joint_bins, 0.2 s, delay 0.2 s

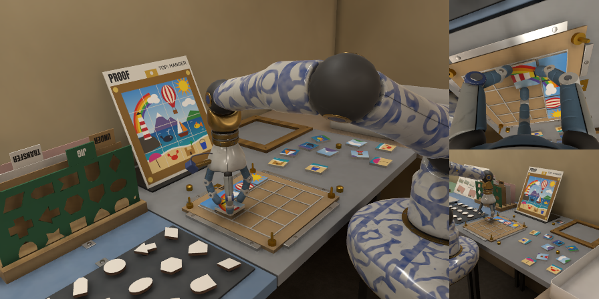R joints -84 61 -80 104 63 74 25, 441 248 864, 0 0 -100, 78 -62 0, 45, tips 0 -31 147, 25 15 147, -26 16 147. Torso joints 466. Base. Camera -178 769 1321, 71 -59 -37, -66 -75 -6

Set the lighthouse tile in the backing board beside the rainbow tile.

129 128 129 128 128 127 127 53 128 128 128 128 128 128 128 128 128 128 128 128 128
